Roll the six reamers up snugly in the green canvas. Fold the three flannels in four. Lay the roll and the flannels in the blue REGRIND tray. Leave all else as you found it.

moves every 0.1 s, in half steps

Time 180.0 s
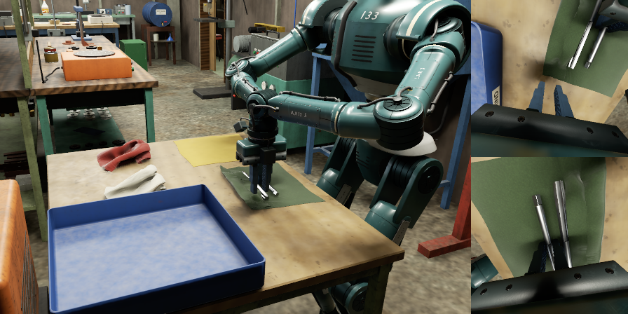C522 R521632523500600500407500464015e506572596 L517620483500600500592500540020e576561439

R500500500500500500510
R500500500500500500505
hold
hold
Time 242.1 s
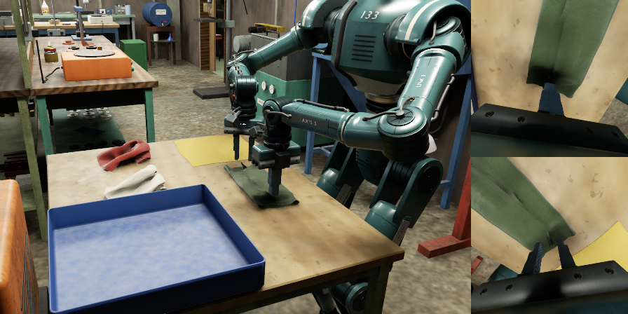C522 R507624545500600500403500523030e506569619 L527627492500600500592500540000e580567440

R504518504500518500500 L504514500
R503522501500510500500e503504501 L503516501
R503526501 L503518501
R502522499 L500516500
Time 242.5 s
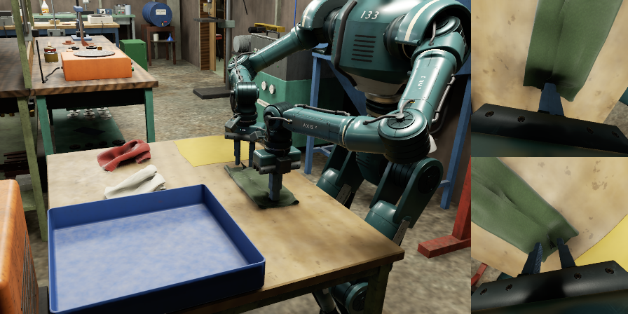C522 R508629545500600500404500529030e507571620 L528630492500600500592500540000e581569440

R502518499 L500512500
R500512500 L500508500
R500512500
hold
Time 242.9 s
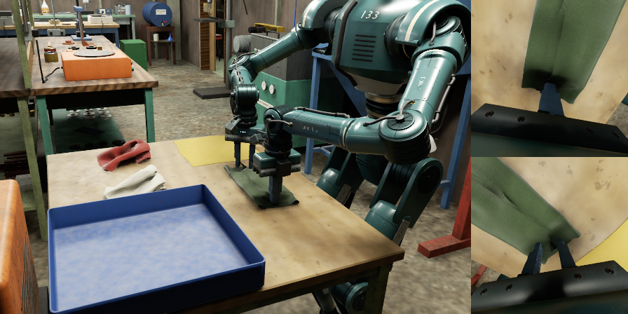C522 R508629545500600499404500529030e507572620 L528632492500600500592500540000e581569441

hold
hold
R501512502502500499490
R501512502502500499490
R499510503503500501490
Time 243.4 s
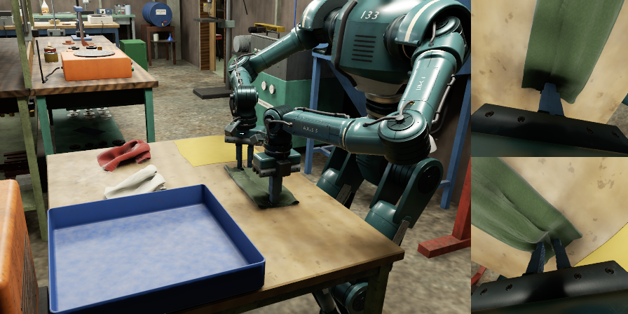C522 R508631545501600500404501529020e508572620 L528632492500600500592500540000e581569441

R500500500501500502480
L500500500
hold
hold
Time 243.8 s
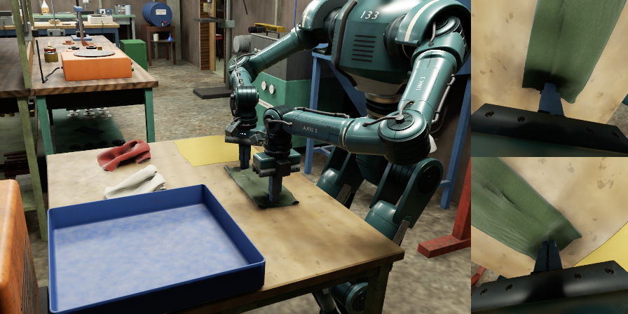C522 R508631545500600500404500529002e508572620 L528632492500600500592500540000e581569441

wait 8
L500502500
hold
L500504500
hold
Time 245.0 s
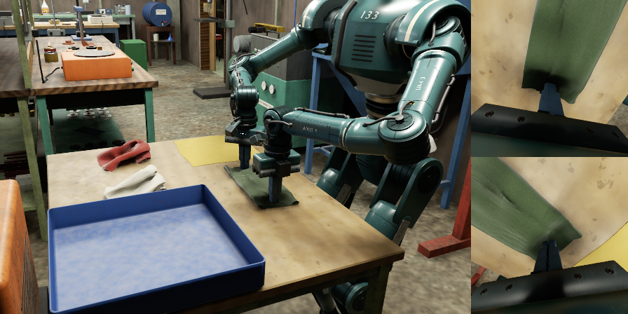C522 R508631545500600500404500529002e508572620 L527632492500600500592500540000e581569441

hold
L500502500
hold
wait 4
L500502500
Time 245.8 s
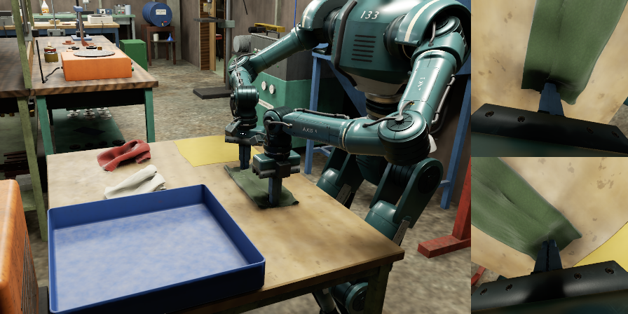C522 R508631545500600500404500529002e508572620 L527632492500600500592500540000e581570441

L500504500
hold
L500504500
hold
L500504500
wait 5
R497500499
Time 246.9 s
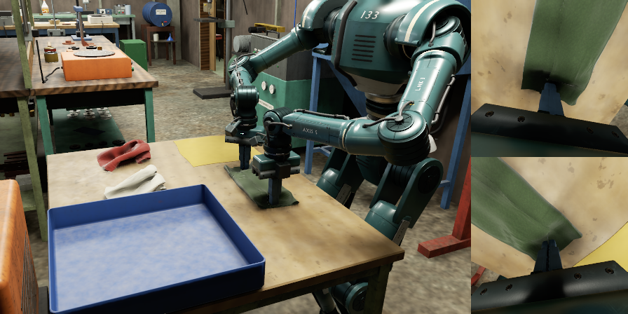C522 R508631545500600500404500529002e508572620 L527633492500600500592500540000e581570441

R495500498 L496504497
R489498496 L488504495
R486498494 L483504493
R482496491 L480504492
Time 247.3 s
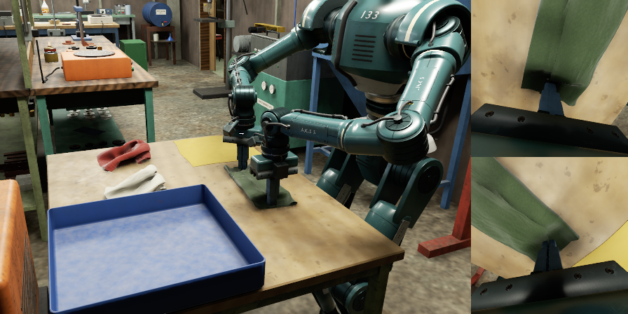C522 R506630545500600500404500529002e507572619 L526633491500600500592500540000e580570441

R482496491 L479504490500502500500
R483496493 L479504490
R481498494 L479504490
R480498492 L479504490
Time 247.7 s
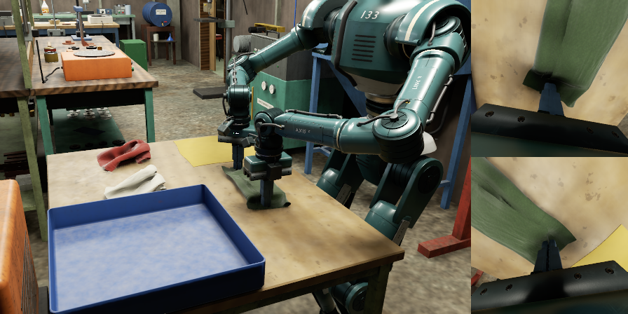C522 R502629543500600500404500529002e506571617 L522633490500600500592500539000e578569442

R482498491 L479504490
R483500493 L480504492
R483500493 L479504493
R483500493 L478506491
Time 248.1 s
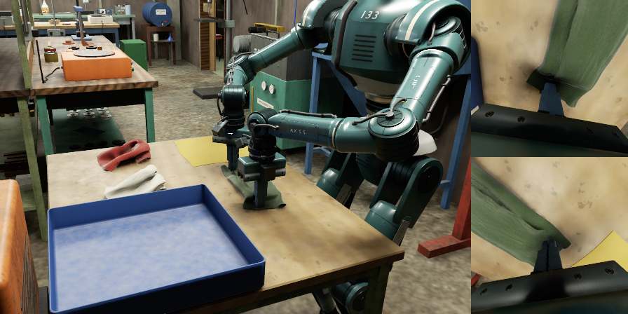C522 R499629542500600500404500529002e506571615 L518633488500600500592500539000e576569444

R483500493 L478506491
R487502496 L483506493
R492502497
L496506496
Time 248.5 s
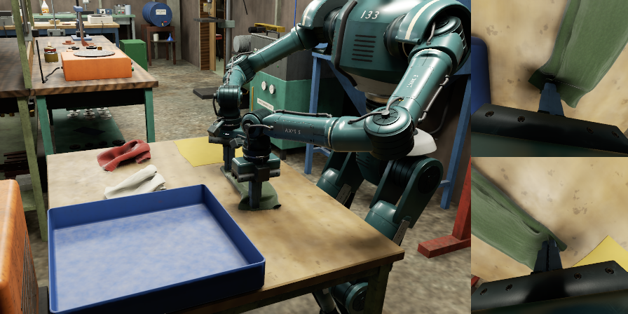C522 R496629540500600500404500529002e505570614 L515633487500600500592500539000e575568445

L496506497
hold
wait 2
L501504497
L504504498
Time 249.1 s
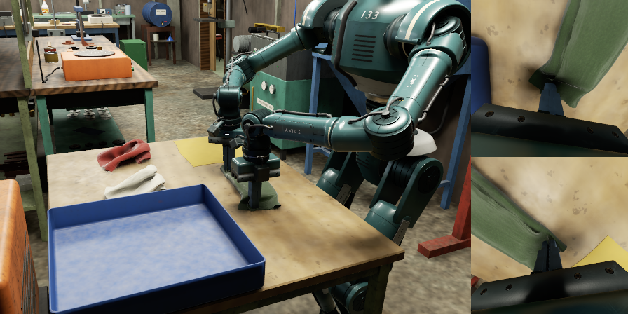C522 R496629540500600500404500529002e505570614 L514633487500600500592500539000e575568445

L510504502
L515504504
L518504504499498498500
L518504504
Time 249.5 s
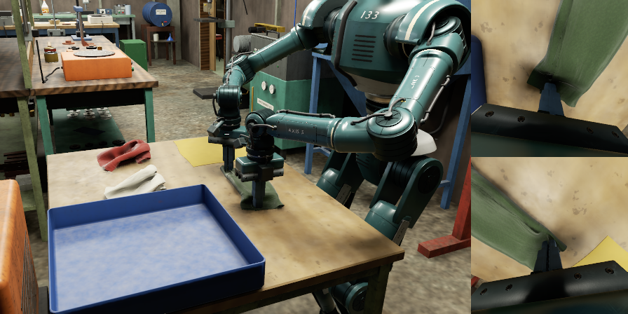C522 R496629540500600500404500529002e505570614 L517633488500600500592500539000e576569444

L519504506
L521504505
L515506504
L510506502
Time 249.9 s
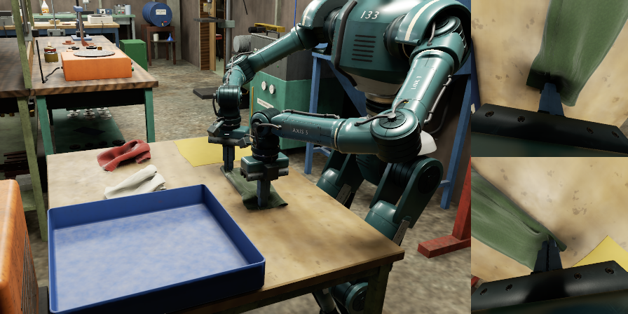C522 R496629540500600500404500529002e505570614 L520633489500600500592500540000e578569443

hold
hold
hold
R500498500 L504504500499500498540
R502494499 L504500500
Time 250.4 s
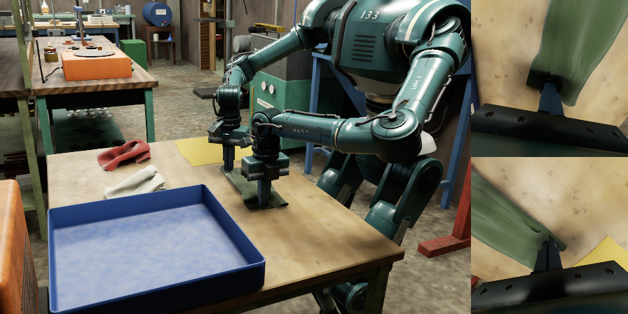C522 R496629540500600500404500529002e505570614 L521633489500600499592500540003e578569443

R504488500 L505492502
R509480500 L503482501
R512472501 L502472504
R516466501499498503500 L498466505
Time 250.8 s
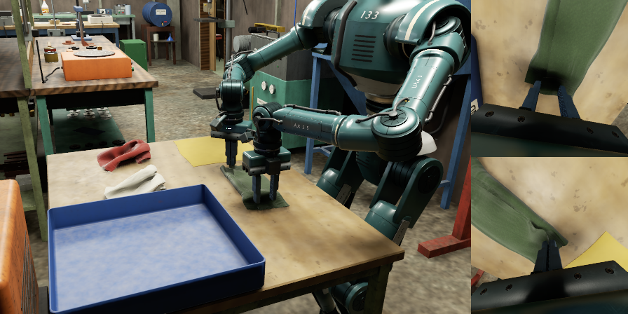C522 R498625540500600500404500529002e505569615 L521630489501600499592500540034e578568442

R520464504499496503500 L495464512500502500500
R522464504500494500500 L488464517
R525466505501492497500 L487464522
R526466507502492499500 L483466524
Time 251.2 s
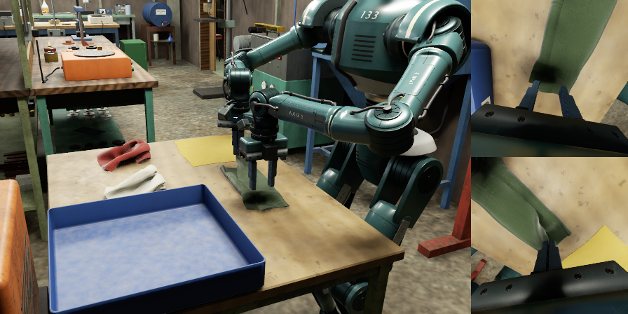C522 R503617541500600500403500524002e504567616 L519621493501600499592500539040e574566443

R521470507500494500500 L484470521
R516476505500494500500 L487476518
R511486504 L490484512
R507492501
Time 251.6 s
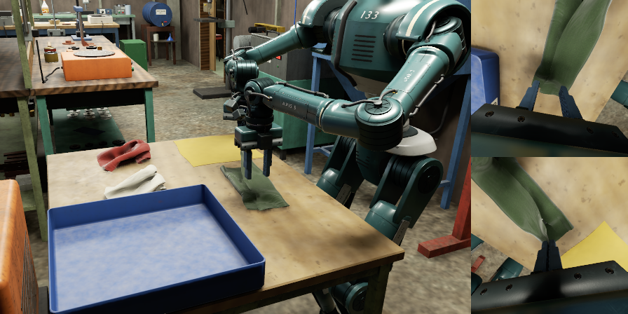C522 R507612543499600500402499521002e503566617 L516616496501600499592500539040e570564446

L498498501
hold
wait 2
R500500500500498500500
R503500501500494500500
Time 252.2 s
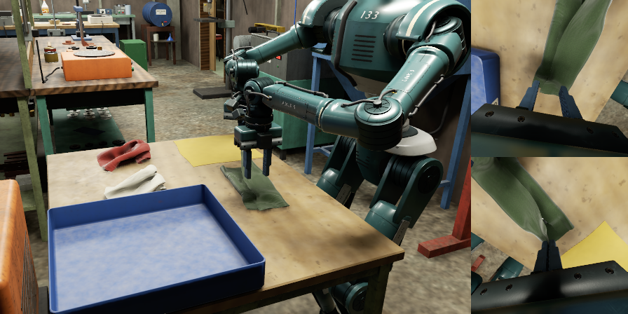C522 R507612542499600500402499520002e503566617 L516616497501600499592500539040e570564446

R508500507500488500500
R514498511500482500500
R521498514500474500500
R521498516500470500500
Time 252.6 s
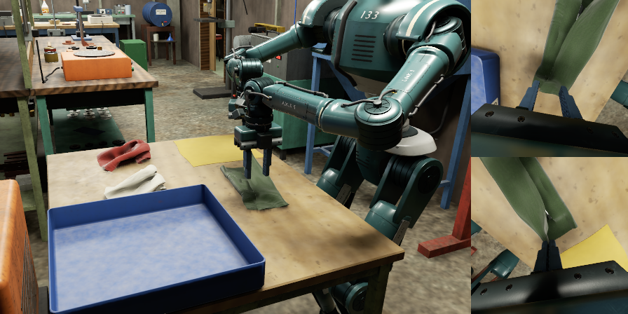C522 R510612544499600500400499508002e503565618 L516616497501600499592500539040e570564446

R522496518499468498500
R524496517501466497500e496488515
R524498517502466499500
R527500518500468500500 L500500500
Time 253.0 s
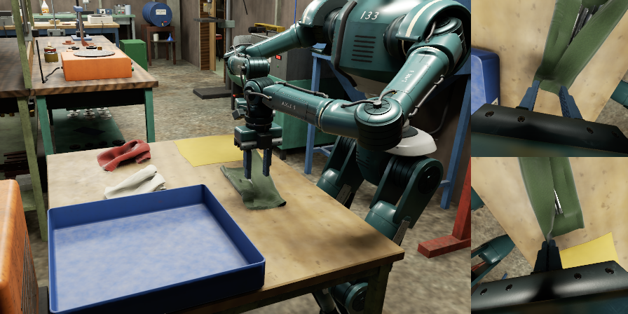C522 R515611549500600500402500480002e503563622 L516616497501600499592500539040e570564446

R530502519500468500500
R532506520500468500500
R531510518500468500500
R531512518500468500500
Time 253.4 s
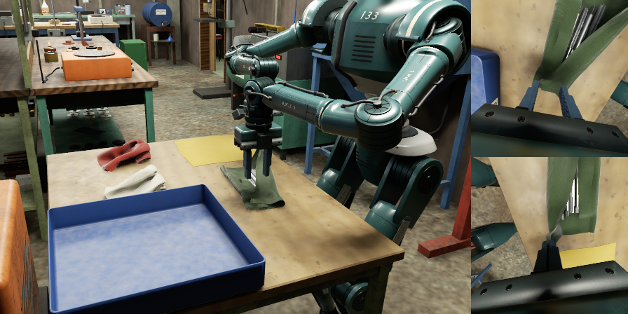C522 R522613553500600500409499458002e504563625 L516616497501600499592500539040e570564446

R531516518501470497500
R530520516499472498500
R527520513500476500500
R521516512500482500500
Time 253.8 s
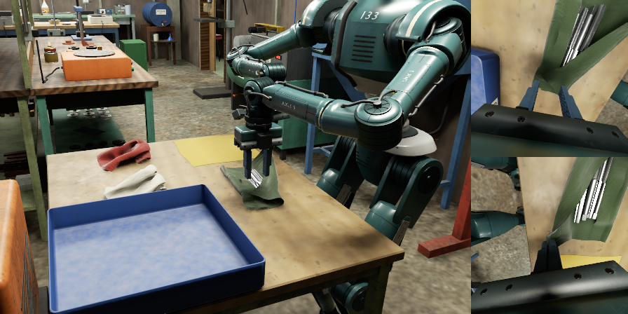C522 R528617556500600500419500441002e505564627 L516616497501600499592500539040e570564446

R513510507500488500500
R506506504500494500500
hold
hold
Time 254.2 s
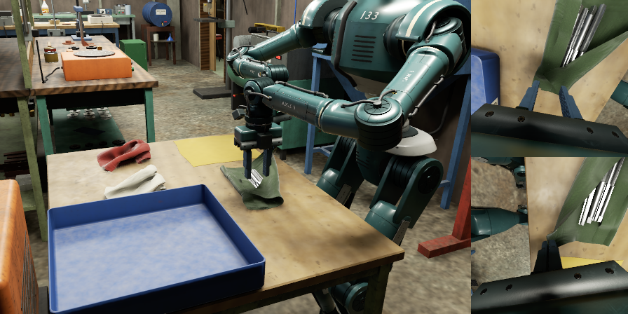C522 R529618556500600499421500438002e506565628 L516616497501600499592500539040e570564446

hold
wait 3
L500500504503500501460
R500500500496500497500 L501502511
R500500500488500495500 L503504523505500502500
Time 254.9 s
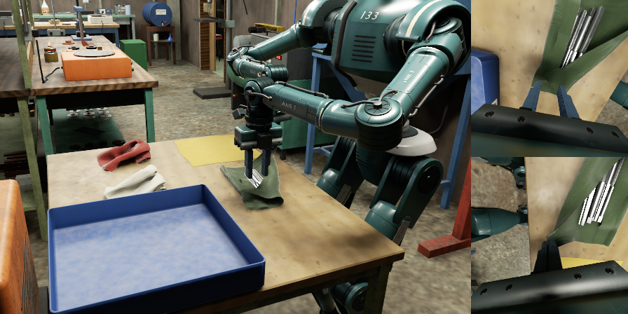C522 R529618556501600499421500438002e506565628 L516616497500600501592500539029e570565446

R499500503483500493500 L502504539509500504500
R499500503479500493500 L502504548510500506500
R500500500475500490500 L504506552510498506500
R500500500477500489500 L503508555512498505500
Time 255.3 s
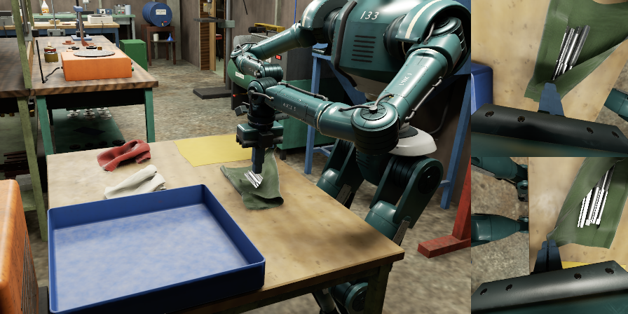C522 R529618557507598484421495439002e510563639 L516618507496600507592500539000e569568449

R500500500479500490500 L503508555513500503500
R502500499484500495500 L504512552512500505500
R500500500489500496500 L505516549512500505500
L506520548512500505500
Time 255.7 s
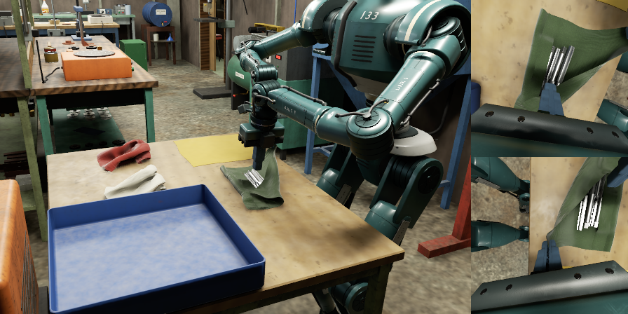C522 R529618557512595472421492439002e514561646 L517620518493599516592500540000e568572453

R500500500 L507522546511500504500
L508522538509500504500
L510522529506500504500
R503502501 L515518517
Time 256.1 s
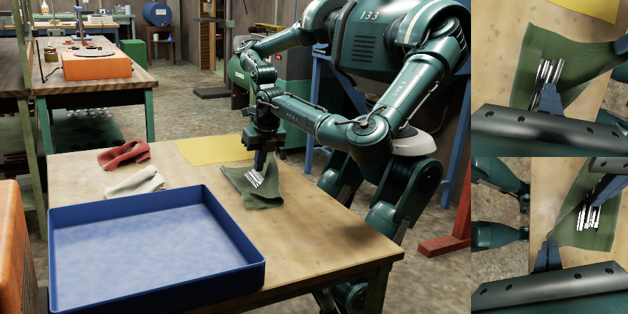C522 R529618557512595472421492439002e514561646 L519625526490597522592500540000e570576456

R504504503 L520514508
R505506502 L525508501497500499500
R506506504 L530504496496500497500
R508508503500498500500 L533504495496500497500e508496489
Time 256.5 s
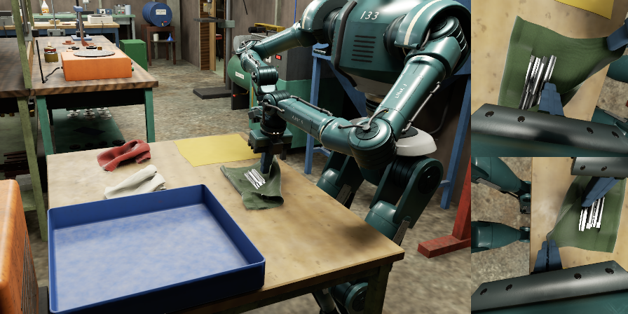C522 R530619557512595472421492439002e514561646 L524627527491597521592500540000e572578455

R506508504501498502500 L531504491495500498500
R506508504504498503500 L527504487492500497500
R506508504505496502500 L524508481491500496500
R505510502506494504500 L521510478491500496500
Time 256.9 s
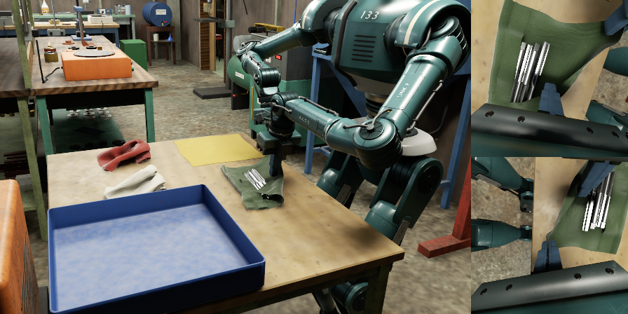C522 R531620558511596473422492438002e514562646 L529628525492598516592500540000e573577453

R504510503507494505500 L521508478491500496500
R505508502506496504500 L520508477488500495500
R504506503506496504500 L518508473488500495500
R503508501506496504500 L517506471489500496500
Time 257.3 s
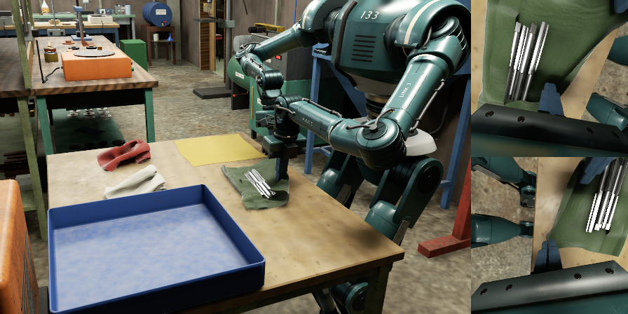C522 R532622558509597479425493435002e513564643 L534630520496600508592500540000e574577451

R503508501506496504500 L515504472491500496500
R505506502506496504500 L514504475491500496500
R504504503506496504500 L513504478492500497500
R503504501 L508502485495500498500
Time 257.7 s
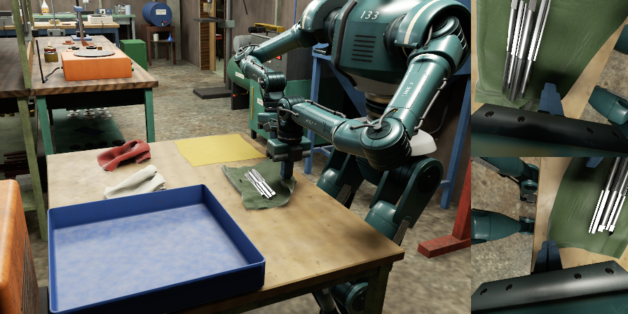C522 R533624558507598483426494433002e512565640 L537631515499600503592500540000e576576449

L504502491
L501502497497500499500
hold
hold
